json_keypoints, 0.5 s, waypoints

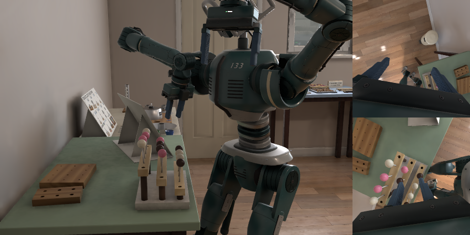R 259 -127 277, 4 -29 -96, -100 -1 -4, 40. L 451 352 508, 20 8 -98, 42 -91 1, 110. Base. Camera 1102 1010 567, -59 -78 -21, -80 60 -2
{"right": {"points": [253.9, -92.4, 391.7, 288.7, -127.1, 278.2, 229.1, -127.8, 275.8]}, "left": {"points": [427.3, 341.9, 625.3, 478.4, 292.8, 508.6, 423.5, 410.7, 507.5]}, "base": [0.0, 0.0, 0.000]}

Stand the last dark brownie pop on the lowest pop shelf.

{"right": {"points": [367.4, -85.8, 400.0, 400.4, -94.1, 281.2, 341.1, -100.4, 280.1]}, "left": {"points": [427.7, 341.8, 625.2, 478.8, 292.8, 508.5, 423.9, 410.6, 507.4]}, "base": [-0.2, 0.0, 0.000]}
